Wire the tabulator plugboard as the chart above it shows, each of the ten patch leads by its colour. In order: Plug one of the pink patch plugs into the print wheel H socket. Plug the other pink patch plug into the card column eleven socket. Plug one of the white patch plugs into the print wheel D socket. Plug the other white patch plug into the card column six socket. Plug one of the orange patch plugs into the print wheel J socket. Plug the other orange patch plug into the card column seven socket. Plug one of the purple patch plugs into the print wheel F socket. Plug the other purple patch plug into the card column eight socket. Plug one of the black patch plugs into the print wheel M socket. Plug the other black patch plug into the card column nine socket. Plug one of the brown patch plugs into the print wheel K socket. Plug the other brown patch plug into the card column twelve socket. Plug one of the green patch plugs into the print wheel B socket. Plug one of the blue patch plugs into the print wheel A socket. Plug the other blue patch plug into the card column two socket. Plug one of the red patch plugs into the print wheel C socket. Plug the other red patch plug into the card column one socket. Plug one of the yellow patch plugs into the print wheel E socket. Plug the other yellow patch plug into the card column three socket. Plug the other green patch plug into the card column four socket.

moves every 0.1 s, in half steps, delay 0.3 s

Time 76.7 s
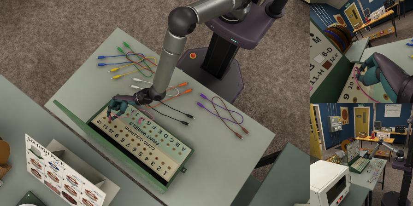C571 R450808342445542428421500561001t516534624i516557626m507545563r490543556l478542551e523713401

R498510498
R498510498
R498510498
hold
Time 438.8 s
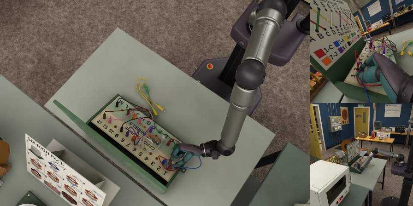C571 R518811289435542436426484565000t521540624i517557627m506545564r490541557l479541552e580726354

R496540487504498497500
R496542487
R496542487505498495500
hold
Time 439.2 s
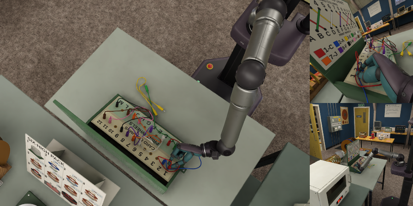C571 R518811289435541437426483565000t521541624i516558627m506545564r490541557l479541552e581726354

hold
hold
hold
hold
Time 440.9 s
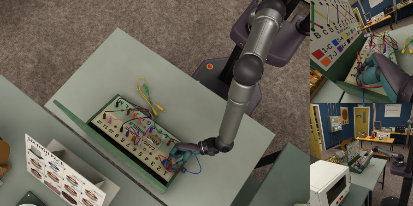C571 R517811289442545432422493562004t516533624i516561625m506543572r490541562l479539557e578720357

Rr500500502l500500503
Rt501501500i500499500r500500502l501500503
Rl501499502
hold
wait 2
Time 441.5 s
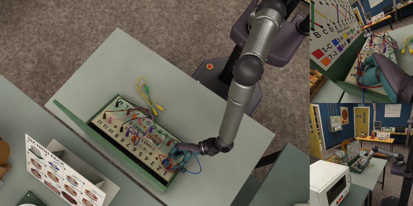C571 R517810289442545432422493562007t515531624i515563625m506543574r490540566l479539561e578720357

hold
R499500504l500500499
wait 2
R496508503495498495500
R494514503491494489500t500505500i500496500
R494514503
Rt500505500i501495500
Rt500500499i501495500
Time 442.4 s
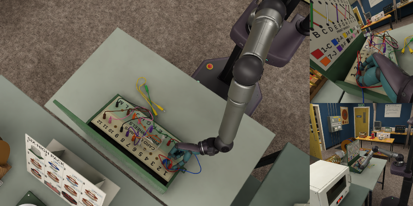C571 R517812289444545431421496562006t515532624i515562625m506543574r490540566l479539560e577720358

Rt500505499i501496499
Rt501514495i502487495m500500498r500500498l500501498
Rt502523492i503480491m500500497r500500497l501500497
R500500502498500500500t502524490i504478490m500500497r500500497l501500497
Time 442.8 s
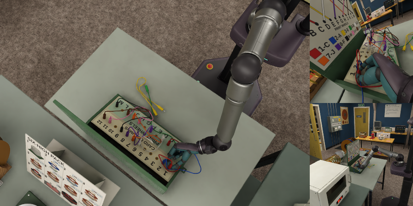C571 R517813289446546429421499561002t515533624i516558626m506543574r490540566l479538560e576719358

Rt502524491m500500497r500500497l501500497
R499496504m500500497r500500497
R501492506m500500497r500500497l500500497
R501486506m500500497r500500497
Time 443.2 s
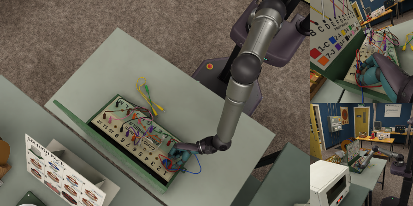C571 R517813289446546429421500561000t515536624i516557625m506544571r490540563l479539556e576719358

R503482508
R503476508m500500497r500501497l500501498
R505474511
R504470513m500500497
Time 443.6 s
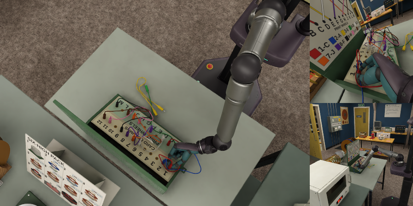C571 R517812289446546429420500561000t514536624i516557625m507544567r490540559l479539554e576718359

R505478511
R501488504m500501498r499501499l500501499
R502492502
hold
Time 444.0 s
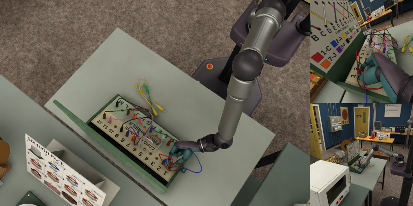C571 R518808291446545429421500561000t514536624i516557625m507544564r490541557l479540552e576715360

Rr500502499l500501499
hold
hold
R498508500
R499514496
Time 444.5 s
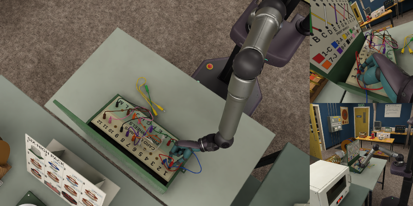C571 R518807291446545429421500561000t514536624i516557625m507545563r490543556l478542550e577714360

R499514496
hold
R500502500
R500500498
R503500496
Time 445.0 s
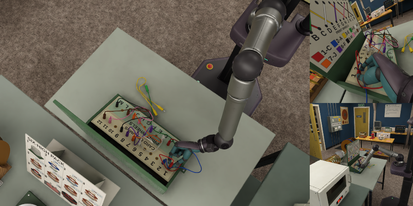C571 R518809290446545429421500561000t514536624i516557625m507545563r490543556l478542550e576716359

R506500497
R510502501
R513502508
R510504513
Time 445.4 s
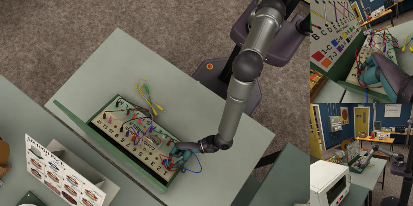C571 R518809289446545429421500561000t514536624i516557625m507545563r490543556l478542550e577717359

R506504519
R497502522
R489500521
R482498516
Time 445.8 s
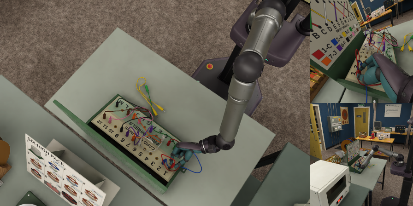C571 R520810290446545429420500561000t514536624i516557625m507545563r490543556l478542550e577716359

R477496507
R478492499
R479490493
R485490488
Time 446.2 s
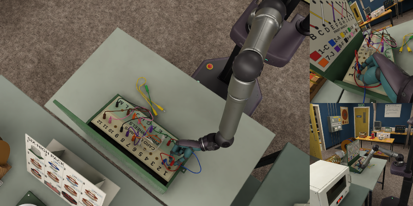C571 R518810293446545429420500561000t514536624i516557625m507545563r490543556l478542550e576716360

R492490483
R500492482
R509494481
R514496484
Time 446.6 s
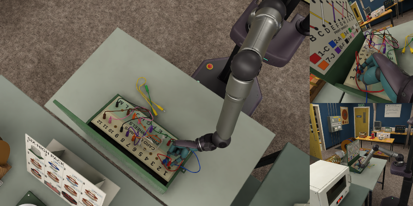C571 R515809291446545429421500561000t514536624i516557625m507545563r490543556l478542550e575716360

R519500491
R523502497
R522504505
R518506513
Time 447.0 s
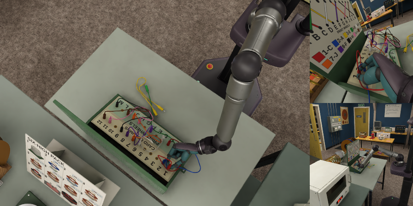C571 R516809288446545429421500561000t514536624i516557625m507545563r490543556l478542550e576717359

R513506520
R507504523
R499502524
R488494515
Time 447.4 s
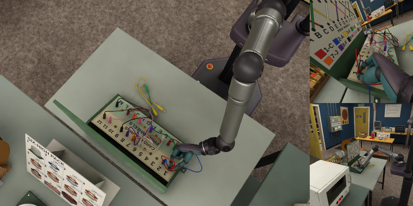C571 R520810288446545429421500561000t514536624i516557625m507545563r490543556l478542550e578717358

R481486506
R484486500
hold
hold
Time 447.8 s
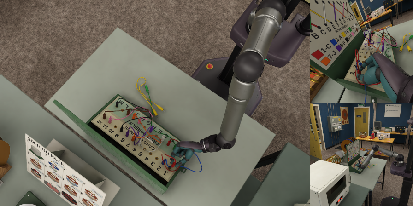C571 R519810291446545429421500561000t514536624i516557625m507545563r490543556l478542550e577716359

hold
hold
hold
R500500502
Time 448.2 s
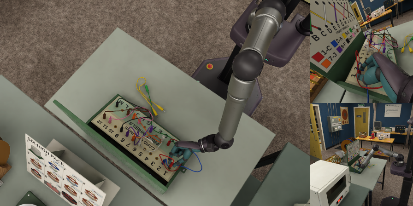C571 R518808290446545429421500561000t514536624i516557625m507545563r490543556l478542550e576715360

R500502500t503522492i504480492
R498506500t503521492
R498510498i500481492
R496510499t508516494i492483492
R496510499t509513496i492486494
Ri498482492
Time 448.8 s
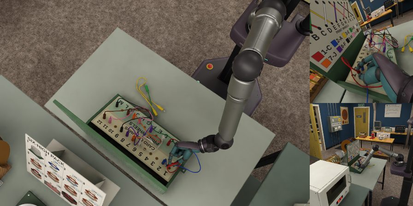C571 R518809290446545429421500561000t508543622i527553625m507545563r490543556l478542550e576716359

hold
Rt511519494i503484494
hold
hold
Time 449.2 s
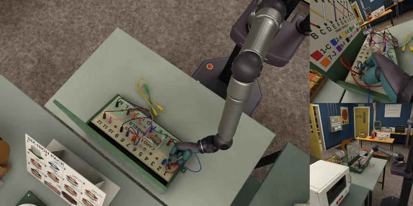C571 R517810290446545429421500561000t505536623i516555625m507545563r490543556l478542550e576717359

hold
Rt509520493i501486494
hold
R499496504
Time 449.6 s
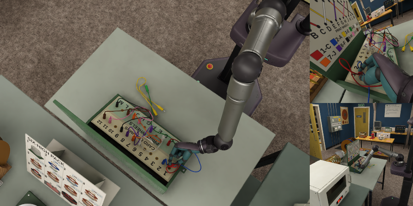C571 R517810290446545429421500561000t505536623i517554625m507545563r490543556l478542550e576718359

R501490506
R503486506
R503484506
R503486506t509519494i503485494
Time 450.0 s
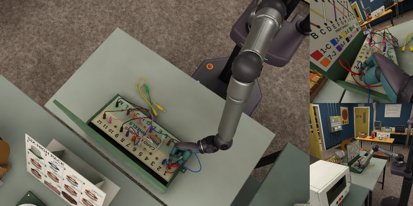C571 R517810290446545429421500561000t504537623i516554625m507545563r490543556l478542550e576717359

hold
hold
Rt508520493
R500498502
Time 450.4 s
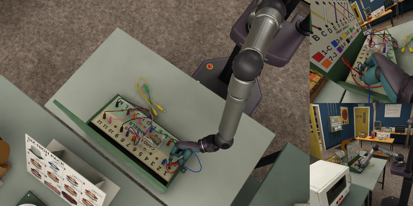C571 R518808290446545429421500561000t504538623i517555625m507545563r490543556l478542550e577715360

hold
Rt508517494
hold
hold
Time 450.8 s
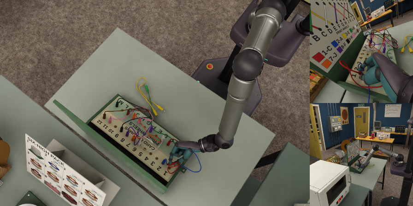C571 R518808290446545429421500561000t502540622i518555625m507545563r490543556l478542550e577715360

Rt515514497i501484493
hold
hold
hold
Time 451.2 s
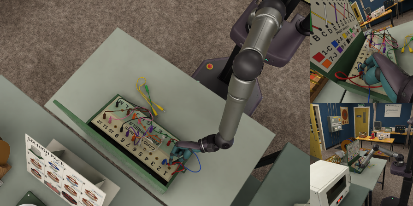C571 R518808290446545429421500561000t500542621i518553625m507545563r490543556l478542550e577715360

hold
hold
hold
R498496502497496490500
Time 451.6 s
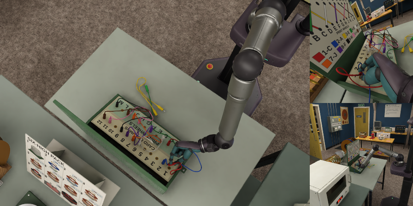C571 R518808290446545429421500561000t501539622i516553625m507545563r490543556l478542550e577715360

R496496501495492479500
R494494503492490469500
R494496503492488467500
R494494503493488465500
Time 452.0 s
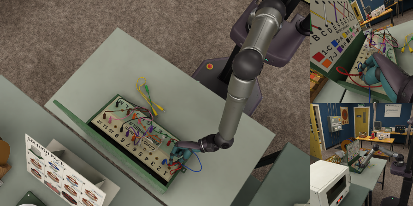C571 R518808290449547428420504559000t501539622i516553625m507545563r490543556l478542550e575713361

R496496501493488465500
R494494503493488465500
R494496501493488465500
R494496503492488467500
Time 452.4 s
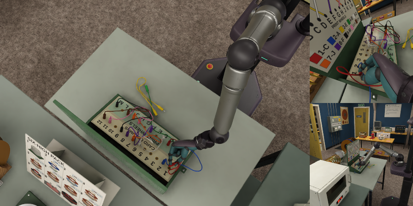C571 R517808290464552423419523554000t501539622i516553625m507545563r490543556l478542550e570707368

R494496501492488469500
R496496501493490477500
R498496502
hold
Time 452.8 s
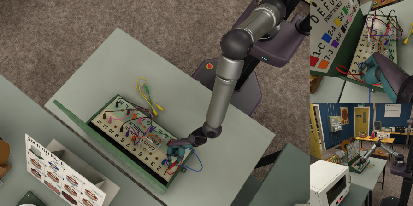C571 R517808290479554419421540547000t501539622i516553625m507545563r490543556l478542550e564703374

hold
hold
R497500504
R493502505
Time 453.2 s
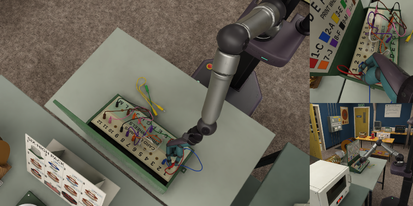C571 R517807289484554417423546544000t501539622i516553625m507545563r490543556l478542550e562702377

hold
R496502503
R498506502
R498508500t516518495i503484493
R496510497
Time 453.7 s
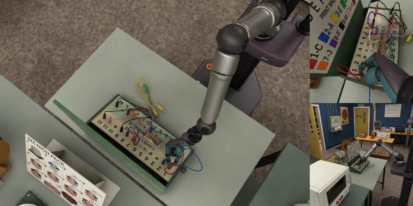C571 R516808290484554417423546544000t501539622i517553625m507545563r490543556l478542550e562703377

R496510497
hold
hold
hold
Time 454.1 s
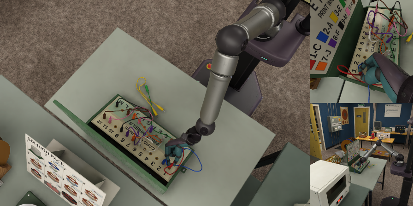C571 R516809289484554417423546544000t502539622i518553625m507545563r490543556l478542550e562704376

hold
R498504502t514517496i501486494
R496508501t514515496i501488495
R496510501499502504500t514515497
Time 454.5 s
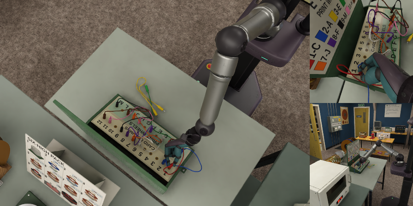C571 R516810289484554417423546544000t502539622i518553625m507545563r490543556l478542550e562705376

R498510500t514515497i501489496
R498508500501502504500t514514497i501490496
hold
R500504502500500502500t512516496
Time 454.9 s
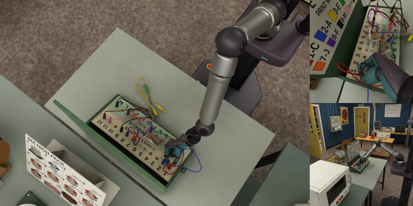C571 R515811289483554417422545544000t503537623i518553625m507545563r490543556l478542550e562706375

hold
Ri500490496
hold
hold
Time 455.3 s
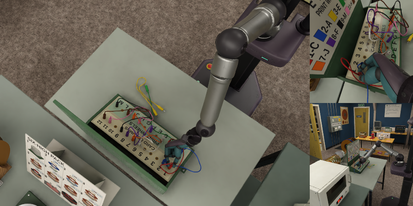C571 R515811289482553417422543545000t505535624i518553625m507545563r490543556l478542550e562706375

hold
R500502500500500498500t511517496i502491496
R500500500501500496500t511513497i501495498m500500502r500499502l500499501
Rt510504499i499503500m500499505r500499504l501499503
